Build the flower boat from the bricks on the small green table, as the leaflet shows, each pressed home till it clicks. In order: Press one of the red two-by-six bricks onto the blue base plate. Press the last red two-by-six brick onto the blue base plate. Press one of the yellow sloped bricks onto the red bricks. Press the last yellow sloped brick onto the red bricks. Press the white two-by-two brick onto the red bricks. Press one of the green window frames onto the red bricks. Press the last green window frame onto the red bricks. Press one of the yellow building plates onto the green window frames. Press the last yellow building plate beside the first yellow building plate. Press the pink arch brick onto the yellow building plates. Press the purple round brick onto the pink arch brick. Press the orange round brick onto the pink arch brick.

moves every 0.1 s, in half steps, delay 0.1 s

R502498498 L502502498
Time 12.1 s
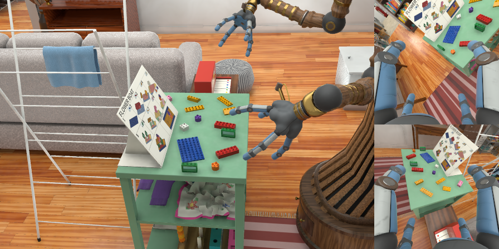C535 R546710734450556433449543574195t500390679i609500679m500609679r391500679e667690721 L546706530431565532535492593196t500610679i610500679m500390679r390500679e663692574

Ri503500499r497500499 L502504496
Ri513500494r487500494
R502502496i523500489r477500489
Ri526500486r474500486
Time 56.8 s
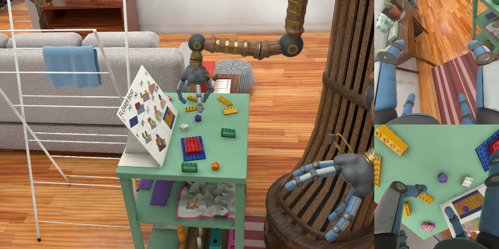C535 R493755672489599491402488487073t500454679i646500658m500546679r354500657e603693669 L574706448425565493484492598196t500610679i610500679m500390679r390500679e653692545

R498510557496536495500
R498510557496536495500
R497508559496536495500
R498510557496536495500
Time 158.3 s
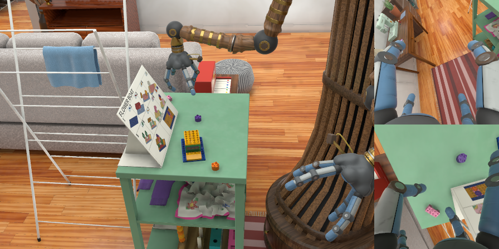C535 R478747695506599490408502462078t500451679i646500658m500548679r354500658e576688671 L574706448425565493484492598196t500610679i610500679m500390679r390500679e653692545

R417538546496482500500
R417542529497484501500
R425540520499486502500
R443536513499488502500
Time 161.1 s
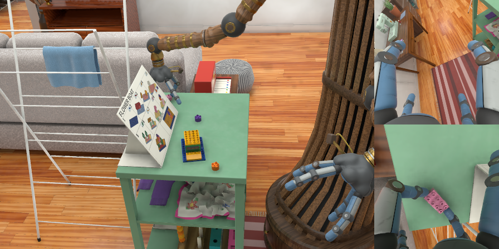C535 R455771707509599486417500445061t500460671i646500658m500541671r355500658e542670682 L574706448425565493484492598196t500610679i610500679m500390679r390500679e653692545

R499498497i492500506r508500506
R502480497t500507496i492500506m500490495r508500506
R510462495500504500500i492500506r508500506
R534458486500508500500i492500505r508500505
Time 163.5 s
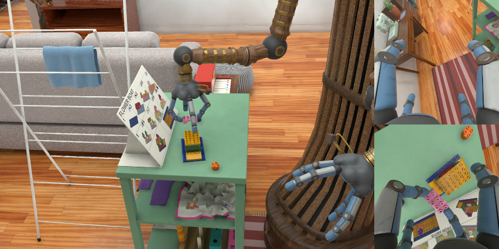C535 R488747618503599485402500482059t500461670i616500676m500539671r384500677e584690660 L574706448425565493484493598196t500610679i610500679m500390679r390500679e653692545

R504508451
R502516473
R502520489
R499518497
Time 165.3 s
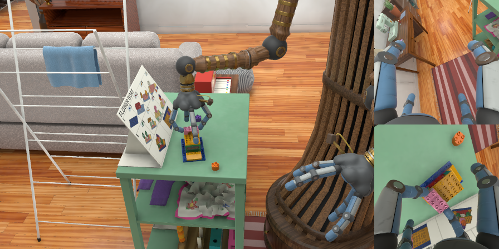C535 R489754609501598482402498482059t500460671i615500677m500539670r384500677e583690658 L574706448425565493484492598196t500610679i610500679m500390679r390500679e653692545

Rt500511495i504500498m500482492r496500498
R499508497t500519491i505500498m500472485
R499510497t500521489i503500499m500469482r498500499
R499514497i499500500r501500500
R499518497t500521488i497500501r502500501
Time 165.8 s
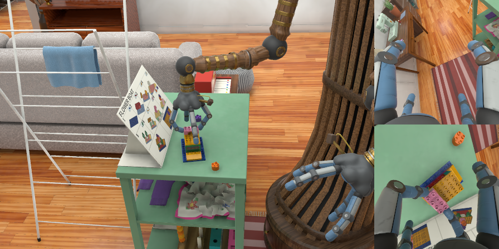C535 R489754609501598482402498482057t500461670i619500676m500538670r382500676e583690658 L574706448425565493484492598196t500610679i610500679m500390679r390500679e653692545

R499520497r502500501
R499522497i499500501m500471484
R499522497
hold
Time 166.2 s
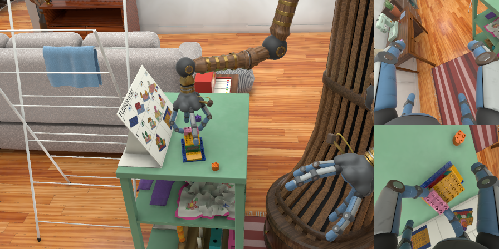C535 R489756609501598482402498483057t500462669i617500677m500538669r384500677e583689658 L574706448425565493484492598196t500610679i610500679m500390679r390500679e653691545

hold
R499520497
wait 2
R499512497t500511495m500484494
R499504497t500501500m500499500
R499504497t500499501m500500501
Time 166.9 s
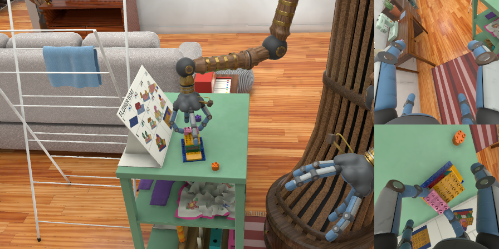C535 R489756609501598482402498483057t500461669i616500677m500538669r384500677e583689658 L574706448425565493484492598196t500610679i610500679m500390679r390500679e653692545

Rt500499502m500501503
Rt500500502m500501504
Rt500500503m500502505
R499502497t500494508i512500493m500508508r488500494
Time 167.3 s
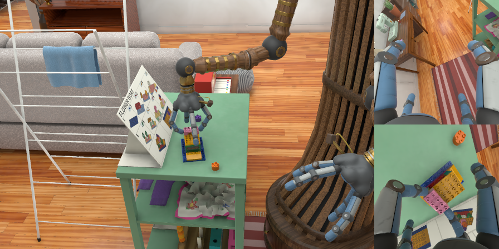C535 R489756609501598482402498482062t500459672i616500677m500541672r384500677e583690658 L574706448425565493484493598196t500610679i610500679m500390679r390500679e653692545

Rt500490508i517500490m500509507r481500489
Rt500492505i523500485m500506503r477500486
Rt500498501i519500487m500501500r484500489
Rt500501499i513500490r489500491
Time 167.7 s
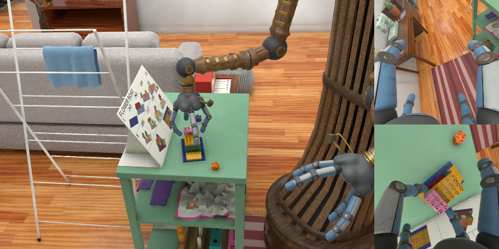C535 R489756609501598482402498482079t500450680i632500668m500549680r367500668e583690658 L574706448425565493484493598196t500610679i610500679m500390679r390500679e653692545

R498500499t500505498i508500494m500496499r494500494
R498484499501502498500t500510491m500491491
R500466504501504498500t500512487m500488487
R503462530503510499500t500511487m500488486
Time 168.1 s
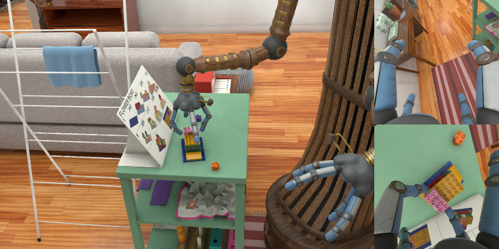C535 R489754609501598482401498483070t500456677i646500657m500545677r360500663e583690658 L574706448425565493484492598196t500610679i610500679m500390679r390500679e653692545

R509468559505518499500t500509493m500497498
R513486580507520497500t500504499i498500502m500494499r496500496
R514506593509522496500t500496503i499500500m500499497r494500495
R514520597509522496500t500498499m500498496
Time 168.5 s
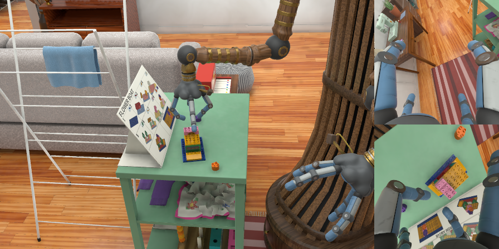C535 R491746622500599485400499494047t500468665i646500658m500535667r360500663e588691661 L574706448425565493484492598196t500610679i610500679m500390679r390500679e654692545

R513528594508522498500t500500497i501500499m500499497
R513532594508524498500t500503496m500497499
R512532589507522500500t500504499
R510536576507518500500t500501500m500496498
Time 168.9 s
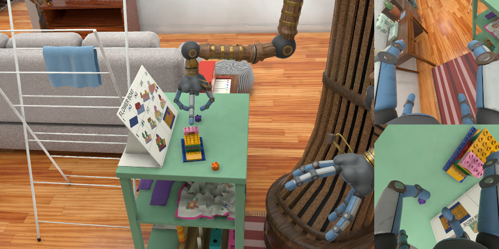C535 R494751644500600490401501512046t500467663i642500661m500532663r355500658e595692666 L574706448425565493484492598196t500610679i610500679m500390679r390500679e653692545

R508538561507516500500t500506496i499500500m500488493r503500503
R506540536505512499500t500501500i503500498m500500501r500500499
R501536514504508500500t500502498i501500499m500496498r501500501
R499528502t500498502m500506504r498500498
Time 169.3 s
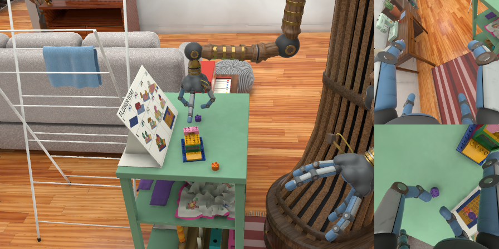C535 R496759658499600494403501524033t500471661i641500662m500524659r356500660e599692668 L574706448425565493484492598196t500610679i610500679m500390679r390500679e653692545

R499518497502502501500t500499501i505500496
R499510497
Ri504500496r497500497
Rr496500496
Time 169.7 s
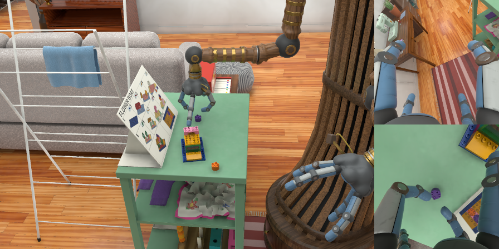C535 R496763659499600495404500527040t500470662i645500659m500529663r357500660e600692668 L574706448425565493484492598196t500610679i610500679m500390679r390500679e653692545

hold
R499506497
R503520495r496500496
R508534495
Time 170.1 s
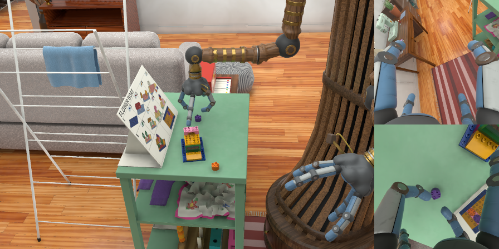C535 R496763659499600495404500526040t500470663i646500657m500529663r357500660e600692668 L574706448425565493484492598196t500610679i610500679m500390679r390500679e653692545

R505540496
R502540497
R499534497
R499526497
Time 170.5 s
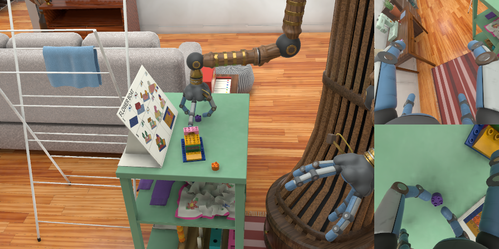C535 R497771658499600495404500526040t500470663i646500657m500529663r357500660e600692668 L574706448425565493484492598196t500610679i610500679m500390679r390500679e653692545

R499514497
hold
hold
Rt500505500m500495500r497500497
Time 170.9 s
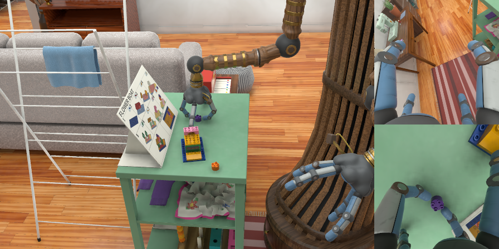C535 R497774658499600495404500526040t500470663i646500657m500529663r357500660e600692668 L574706448425565493484492598196t500610679i610500679m500390679r390500679e653692545

R498504499
Rt500505500m500495500
Rt500505500m500495500
R499502497t500504500m500495500
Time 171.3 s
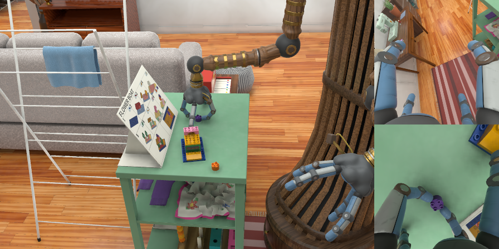C535 R497774658499600495404500526030t500475663i646500657m500525663r358500661e600692668 L574706448425565493484492598196t500610679i610500679m500390679r390500679e653692545

Rt500500499m500498499
Rt500501498i497500503m500496496r498500498
Rt500503496i493500506m500493494r502500502
R499492497t500505497i492500506m500493495r506500505
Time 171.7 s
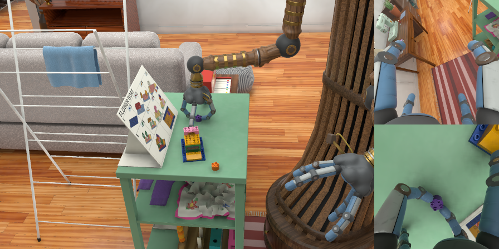C535 R497774658499600495404500526028t500475663i645500658m500523663r358500661e600692668 L574706448425565493484492598196t500610679i610500679m500390679r390500679e653692545

R499472497500498500500i492500506r508500506
R499450495500492500500i492500506r508500506
R497430489500482500500i492500505r507500505
R495418478501474498500i492500505r506500504
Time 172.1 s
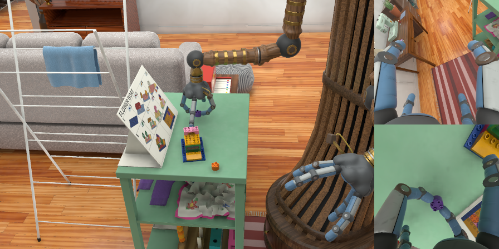C535 R497765658498600495402499522027t500476662i635500666m500523662r367500668e601693668 L574706448425565493484493598196t500610679i610500679m500390679r390500679e653692545

R489416461501472498500i492500505
R483428439501472498500i492500505r504500502
R480446420501470498500i492500505r503500502
R477468409501470498500i491500504r504500502
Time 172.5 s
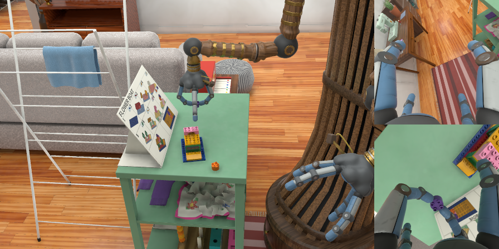C535 R495748648499600495400499500027t500476662i625500672m500523662r373500672e597692666 L574706448425565493484493598196t500610679i610500679m500390679r390500679e653692545

R475484401499470497500i492500504r504500502
R475494398499470497500
R474500400500472500500r503500502
R477504407499474502500r504500502
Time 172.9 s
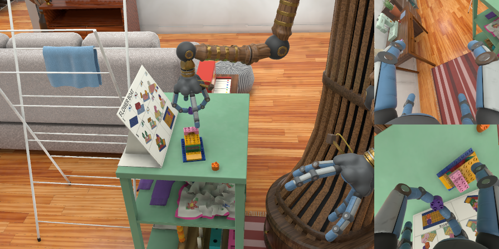C535 R490744626501600496403500477027t500476662i617500677m500523662r377500674e586690661 L574706448425565493484493598196t500610679i610500679m500390679r390500679e653692545

R481506419498476499500
R486510438498482499500m500494497r501500500
R489516461497488501500r501500500
R495520478499492502500r502500500
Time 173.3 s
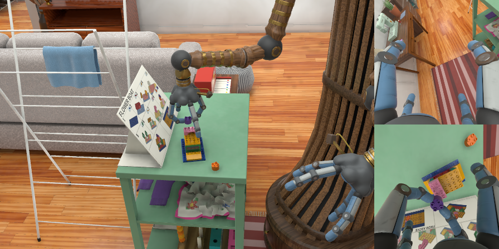C535 R486745611502600496408501462027t500476662i616500677m500523662r380500676e578688654 L574706448425565493484493598196t500610679i610500679m500390679r390500679e654692546

R498520492
R498516496t500505497r503500501
R499512497
hold
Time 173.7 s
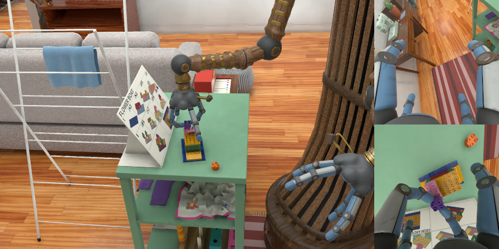C535 R485749609502600496409500459027t500477662i616500677m500523662r383500676e577687654 L574706448425565493484493598196t500610679i610500679m500390679r390500679e654692546

hold
hold
R497512498499498497500
R493518496499496497500
R493516496
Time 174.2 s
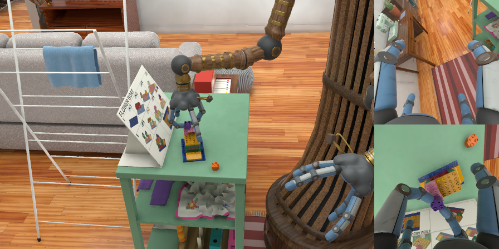C535 R485750609503600495409501459027t500477662i616500677m500523662r384500677e576687654 L574706448425565493484492598196t500610679i610500679m500390679r390500679e654692545

R498512496
R499508497
R499508497
R499510497
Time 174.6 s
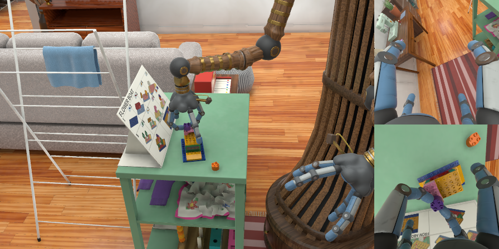C535 R485752609503600495409501458027t500477661i616500677m500523662r384500677e576687653 L574706448425565493484493598196t500610679i610500679m500390679r390500679e654692545

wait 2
Rt500505497i502500499m500491495r498500499
Rt500510494i504500498m500484490r496500498
R499512497t500514490i503500499m500477484r497500499
R499516497i501500500r499500500
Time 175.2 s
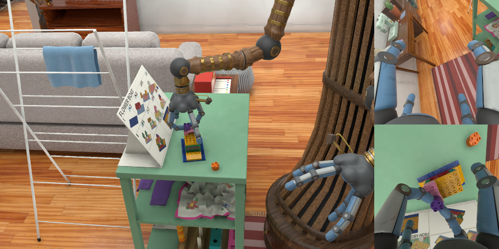C535 R485752609503600495409501458026t500477661i617500676m500523661r383500676e576687653 L574706448425565493484492598196t500610679i610500679m500390679r390500679e653692545

R499518497t500514491i498500501r502500501
R499520497i497500501
R499520497r503500501
R499522497
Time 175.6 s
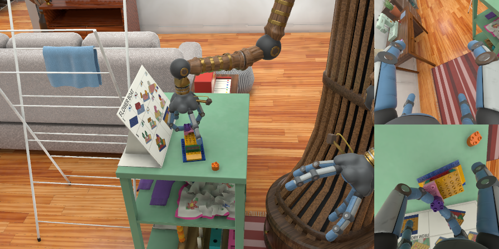C535 R485753609503600495409500458026t500477661i617500676m500522661r383500676e576687653 L574706448425565493484492598196t500610679i610500679m500390679r390500679e653692545

R499522497
R499522497
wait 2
R501512498t500508496m500488493
R501504498t500500501m500499500
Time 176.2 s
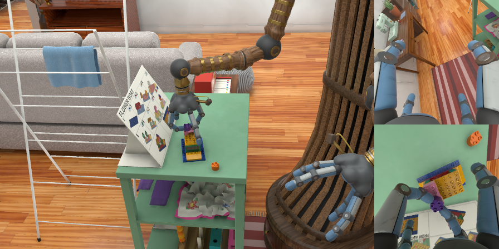C535 R485753609503600495409500458026t500477660i616500677m500522661r384500677e576687653 L574706448425565493484492598196t500610679i610500679m500390679r390500679e653692545

R499504497t500499500m500501500
Rt500498500m500502500
Rt500498499m500502500
Rt500497500m500503500
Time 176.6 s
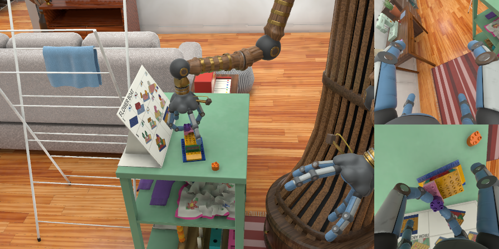C535 R485753609503600495409501458029t500475661i616500677m500524661r384500677e576687653 L574706448425565493484493598196t500610679i610500679m500390679r390500679e653692545

Rt500497500
Rt500499500
R499502497t500499501i513500493m500503501r486500493
R499500497t500499501i520500489m500503501r479500489
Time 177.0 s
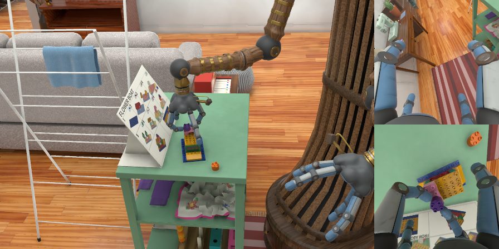C535 R485753609503600495409501458035t500472661i616500677m500526661r384500677e576687653 L574706448425565493484492598196t500610679i610500679m500390679r390500679e653692545

R501486494501498498500i520500488r480500488
R504474489500492500500t500499501i517500488m500502501r485500489
R513482475501480503500t500499501i511500491r494500495
R524498461502468501500t500499501i508500493r494500495
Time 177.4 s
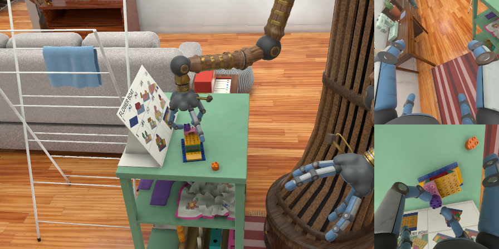C535 R486749607503600495412500453039t500471662i639500663m500529662r364500666e576687653 L574706448425565493484492598196t500610679i610500679m500390679r390500679e654692545

R527508455502464501500
R527512455501464503500r494500495
R527514455501464503500i501500499
R527516455500464500500
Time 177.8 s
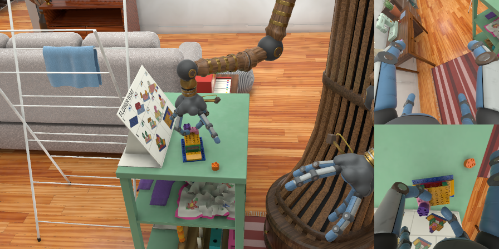C535 R492750598502600497428499431040t500470663i645500658m500530662r362500664e578687652 L574706448425565493484492598196t500610679i610500679m500390679r390500679e654692545

R527516455500464500500i501500500r495500496
R525516454501466503500r495500496
R527518455501466503500r495500496
R527518458500464500500r497500497
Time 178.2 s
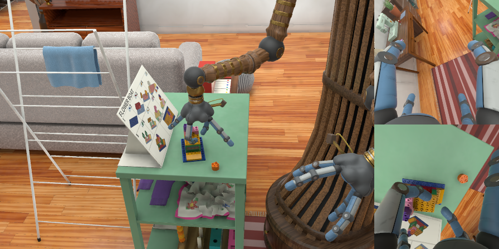C535 R498753589501600498450499414040t500470663i647500657m500530662r357500660e579687651 L574706448425565493484493598196t500610679i610500679m500390679r390500679e654692546

R526516457500464500500
R525516454501466503500
R527518455501466503500
R526518457500464500500
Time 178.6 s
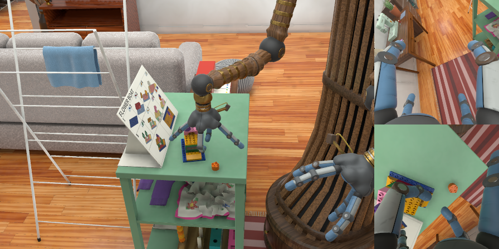C535 R505756580501600499475499403040t500470663i646500658m500530662r354500658e579687649 L574706448425565493484493598196t500610679i610500679m500390679r390500679e654692546

R527518455500464500500
R526520457500466500500
R518522466500470500500
R512524477500476500500
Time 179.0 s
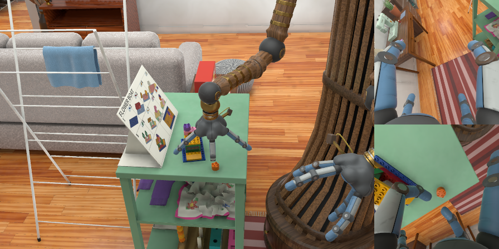C535 R510759571501600500503500400040t500470663i646500658m500530662r354500658e579687646 L574706448425565493484493598196t500610679i610500679m500390679r390500679e654692546

R507522485499488502500
R503518495
R499512497500500500500
hold
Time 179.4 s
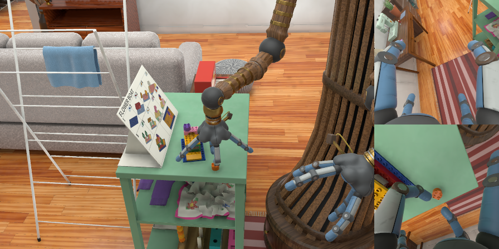C535 R512763569500600500511500401040t500470663i646500658m500530662r354500658e579686645 L574706448425565493484493598196t500610679i610500679m500390679r390500679e654692546

hold
R499504497
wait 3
R499506497
hold
hold
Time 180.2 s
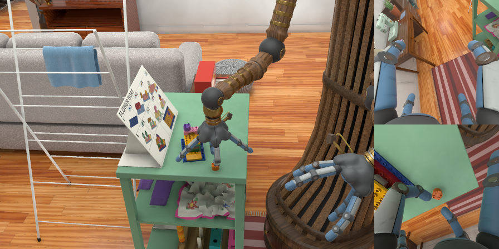C535 R512763569500600500511500401040t500470663i646500658m500530662r354500658e578686645 L574706448425565493484493598196t500610679i610500679m500390679r390500679e654692546

hold
R499522497
R501538498
R501542498
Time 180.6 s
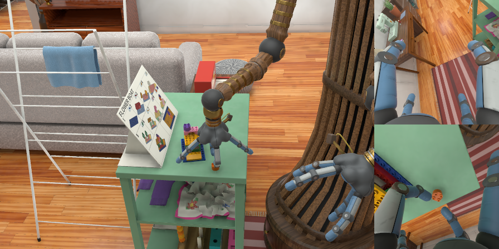C535 R512766569500600500511500401040t500470663i646500658m500530662r354500658e578686645 L574706448425565493484493598196t500610679i610500679m500390679r390500679e654692546

R498540499
R498534496
R499528497
R499516497
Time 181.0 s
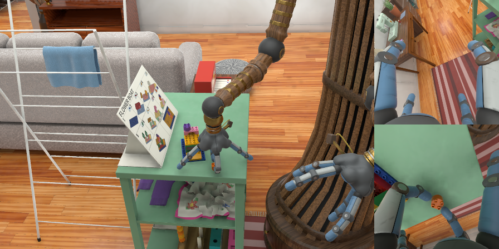C535 R512773569500600500511500401040t500470663i646500658m500530662r354500658e578686644 L574706448425565493484493598196t500610679i610500679m500390679r390500679e654692546

hold
R498504496
Rt500503500m500498500
Rt500505500m500496500
Rt500505500m500495500
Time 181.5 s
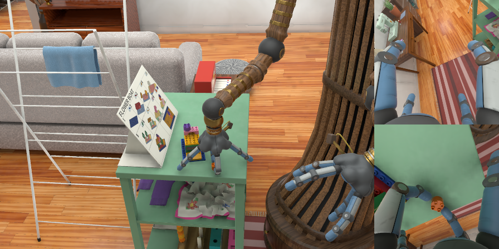C535 R512774569500600500511500401039t500471663i646500658m500529663r354500658e578686644 L574706448425565493484493598196t500610679i610500679m500390679r390500679e654692546

Rt500505500m500495500
Rt500504500m500495500
Rt500499500m501500500
Rt500501499i499500501m500497498r501500501
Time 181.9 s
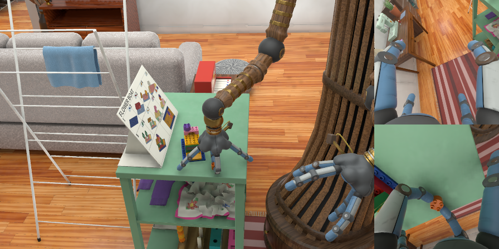C535 R512774569500600500511500401029t500477663i646500658m500525663r354500658e578686644 L574706448425565493484492598196t500610679i610500679m500390679r390500679e654692546

Rt500503497i496500504m500494496r507500506
R499500497t500505496i491500507m500492495
R499484497i491500508m500493496r508500506
R497466501500502500500t500505497i492500506r508500506
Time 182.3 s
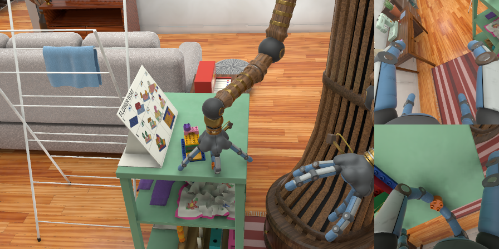C535 R512774569500600500511500401027t500477662i642500661m500523662r359500662e578686644 L574706448425565493484492598196t500610679i610500679m500390679r390500679e654692546

R490448517500510500500i492500506r508500506
R482438534501516498500i492500506r508500505
R474438552501518498500i492500505r508500505
R466446568503520499500t500504498r508500505
